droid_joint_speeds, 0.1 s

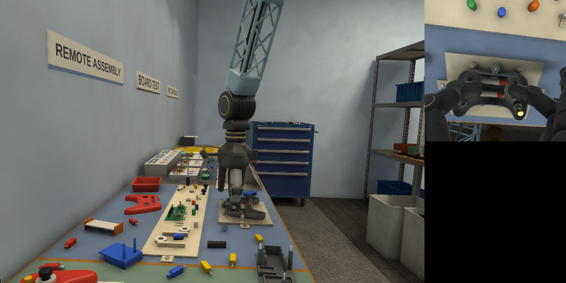R joints 26 53 -20 111 41 23 26, 502 -408 840, -1 -2 -100, -23 -97 2, 39, tips 0 -32 158, 30 110 169, 0 30 160, -30 109 169. Torso joints 615. Camera 775 347 1103, -26 -96 -11, -97 26 3

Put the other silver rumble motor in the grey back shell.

[0.09, -0.02, -0.04, -0.21, -0.32, 0.21, -0.32, 0.86, 0.000, 0.030, -0.002, 0.000, 0.000, 0.000, 0.000, -0.038, 0.000, 0.000, 0.000, 0.000, 0.000]
